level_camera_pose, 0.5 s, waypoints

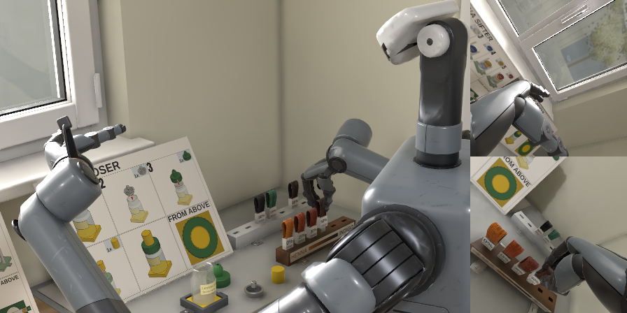R 185 735 1739, 13 98 13, -72 0 70, 8, tips 17 34 123, 25 59 125, 6 58 124, -13 42 57. L -258 401 1282, 45 -12 89, 85 -25 -46, 96, tips 17 13 122, 29 -106 123, 6 -107 125, -18 -107 121. Camera 839, -1 33 94, 100 3 0
R546684685513598513428500570008t500500500i500500500m500500500r500500500 L435600571545488589585475454096t500500500i500500500m500500500r500500500

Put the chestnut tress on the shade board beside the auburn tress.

R546686685512598514429499570000t502517494i499490497m500491496r500501499 L436600571545488589585475454096
